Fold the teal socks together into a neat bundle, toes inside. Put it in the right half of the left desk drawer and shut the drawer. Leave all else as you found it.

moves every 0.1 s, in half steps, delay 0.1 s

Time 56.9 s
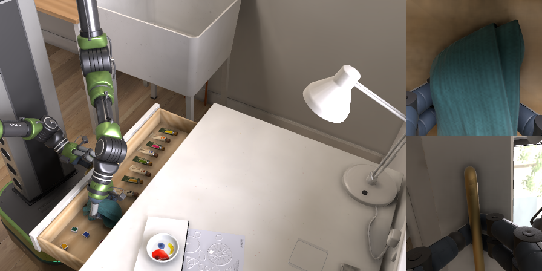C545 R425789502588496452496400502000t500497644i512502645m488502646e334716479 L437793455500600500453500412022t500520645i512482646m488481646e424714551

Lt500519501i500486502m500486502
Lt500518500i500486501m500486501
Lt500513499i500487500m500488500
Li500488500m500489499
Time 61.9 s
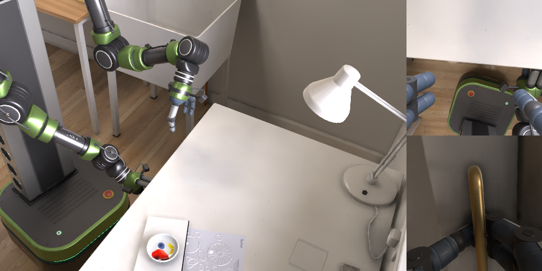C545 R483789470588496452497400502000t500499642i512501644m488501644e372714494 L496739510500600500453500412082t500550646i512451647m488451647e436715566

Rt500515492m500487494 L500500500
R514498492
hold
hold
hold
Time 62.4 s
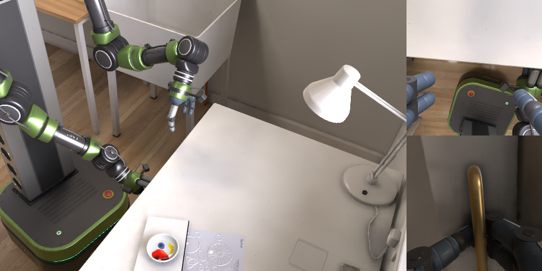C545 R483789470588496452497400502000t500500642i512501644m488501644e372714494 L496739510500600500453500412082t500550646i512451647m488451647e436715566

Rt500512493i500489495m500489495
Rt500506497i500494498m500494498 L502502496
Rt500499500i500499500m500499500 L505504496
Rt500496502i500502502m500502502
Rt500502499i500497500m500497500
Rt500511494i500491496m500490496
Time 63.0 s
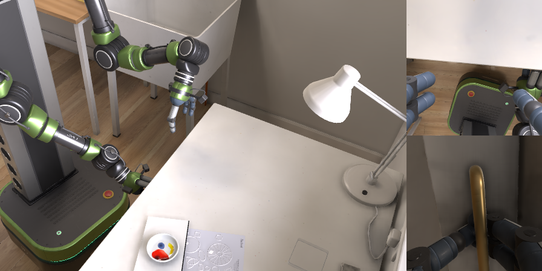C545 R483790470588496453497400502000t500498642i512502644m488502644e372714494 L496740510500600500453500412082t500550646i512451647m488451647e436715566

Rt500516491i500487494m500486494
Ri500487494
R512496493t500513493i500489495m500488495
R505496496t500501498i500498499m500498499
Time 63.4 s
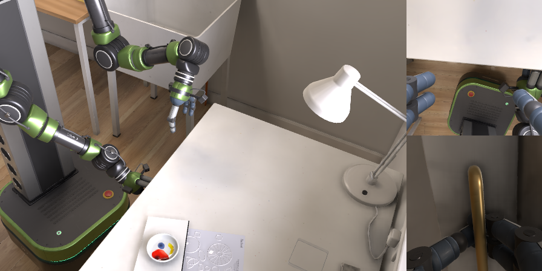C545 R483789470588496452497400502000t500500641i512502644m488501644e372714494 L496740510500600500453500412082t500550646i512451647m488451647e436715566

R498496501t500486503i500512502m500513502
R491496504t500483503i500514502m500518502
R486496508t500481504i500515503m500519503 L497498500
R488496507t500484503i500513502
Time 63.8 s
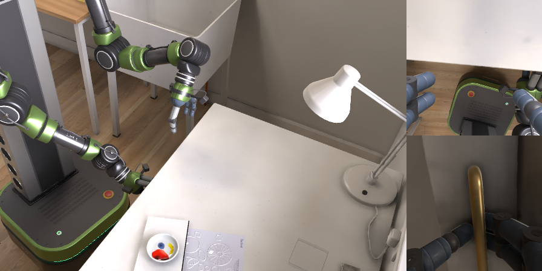C545 R483789470588496452497400502007t500488644i512511645m488513645e371715494 L497740509499600500453500412082t500550646i512451647m488451647e436715566

R492496506t500492501
R492498503t500498500
R488500507
R474498512t500501500
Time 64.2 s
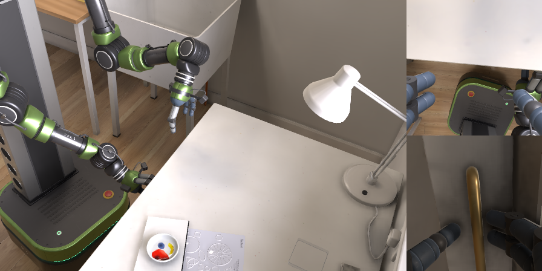C545 R481789471588496452497400502027t500477645i512521647m488521647e368715494 L497740510500600500453500412082t500550646i512451647m488451647e436715566

R460496520
R449496525
R443496530
R432496536
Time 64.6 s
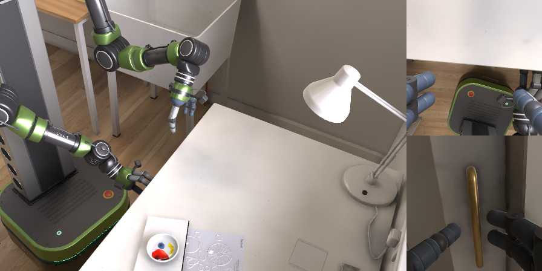C545 R475789475588496452497400502026t500478645i512521647m488521647e361717495 L497740510500600500453500412082t500550646i512451647m488451647e436715566

R426498541
R426498541
R440498533
R463498518
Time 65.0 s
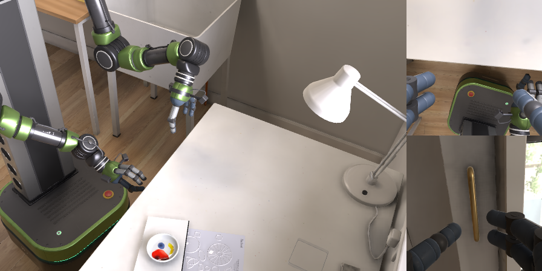C545 R462789482588496452497400502026t500478645i512521647m488521647e349718494 L497740510500600500453500412082t500550646i512451647m488451647e436715566

hold
hold
R498500501
hold
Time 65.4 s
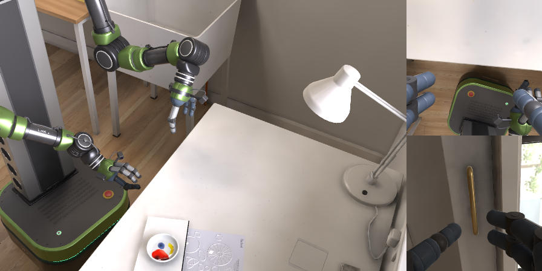C545 R459789483588496452497400502026t500478645i512521647m488521647e345718493 L497740510500600500453500412082t500550646i512451647m488451647e436715566

hold
hold
hold
hold
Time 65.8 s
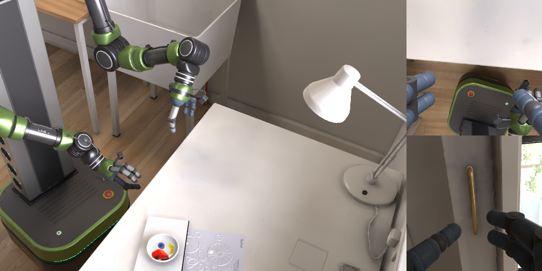C545 R459789483588496452497400502026t500478645i512521647m488521647e345718493 L497740510500600500453500412082t500550646i512451647m488451647e436715566

hold
hold
hold
hold
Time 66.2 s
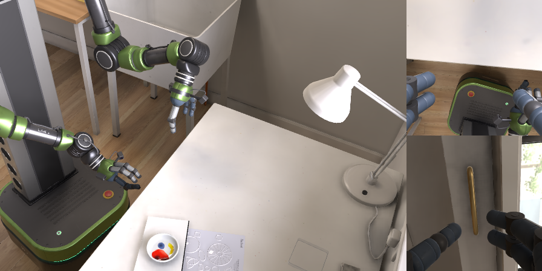C545 R459789483588496452497400502026t500478645i512521647m488521647e346718493 L497740510500600500453500412082t500550646i512451647m488451647e436715566

done
